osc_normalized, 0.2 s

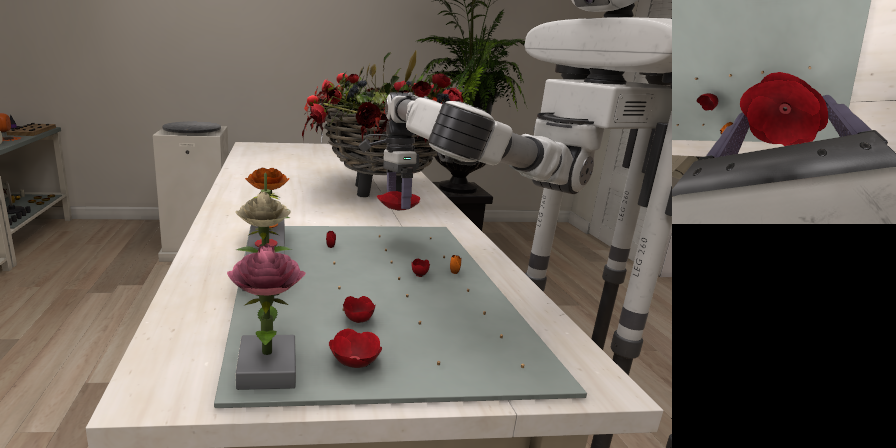R 522 -210 1022, 1 14 -99, -10 -99 -14, 101. Base. Camera 1036 895 1381, -29 -90 -33, -96 29 4

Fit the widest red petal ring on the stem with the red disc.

[0.264, 0.016, 0.144, -0.003, 0.005, -0.142, -0.84, 0.000, 0.000, 0.000]
